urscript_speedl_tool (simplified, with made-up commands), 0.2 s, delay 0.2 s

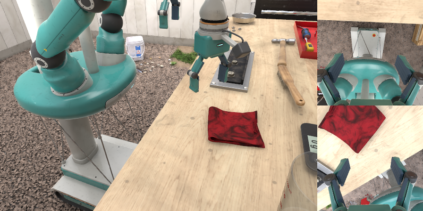R 115 291 506, 0 100 0, -88 0 -48, 80. L 27 203 753, 0 100 0, -39 0 -92, 96. Camera 1281, -3 57 82, 100 5 0

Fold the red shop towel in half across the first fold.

halt
